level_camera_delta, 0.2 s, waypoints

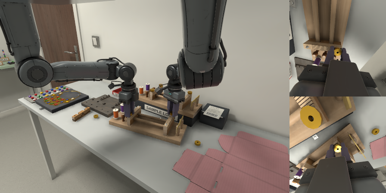R 140 413 707, 0 100 -1, 60 0 -80, 23. L -73 413 702, 0 100 -1, -48 0 -88, 25. Base. Camera 503, 0 42 91, 100 -1 0

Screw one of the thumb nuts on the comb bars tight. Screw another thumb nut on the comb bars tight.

R500500501501555499477 L499500501500556500475 B500500500
